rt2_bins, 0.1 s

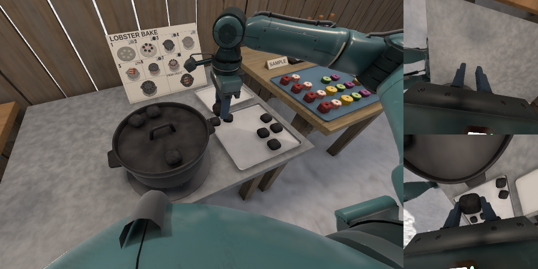R 461 -169 205, 0 -1 -100, 100 -5 0, 43. L 412 388 208, 1 0 -100, 98 18 1, 24. Base. Camera 105 -19 526, 64 -16 -75, -25 -97 0

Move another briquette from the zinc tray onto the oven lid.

0 126 143 128 128 130 126 179 128 128 128 128 128 128 200 128 128 128
